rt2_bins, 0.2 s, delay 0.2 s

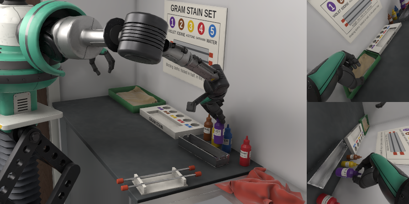R 453 -439 981, 54 -19 -82, 33 95 0, 6, tips 15 32 124, 15 60 125, 7 45 62, -10 42 56, -22 41 51. L 517 211 1016, 16 -18 -97, -67 70 -24, 34, tips 15 -23 124, 21 -72 125, 4 -72 125, -13 -72 122, -27 -74 109. Base. Camera -574 -1107 1422, 70 65 -31, 69 -73 1

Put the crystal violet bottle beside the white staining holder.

0 140 160 129 128 128 128 255 128 128 128 128 128 128 128 128 128 128 128 128 128 128 128 128 128 128 128 128 128 165 128 128 128 128 128 128 128 128 128 128 128 128 128 128 128 128 128 128
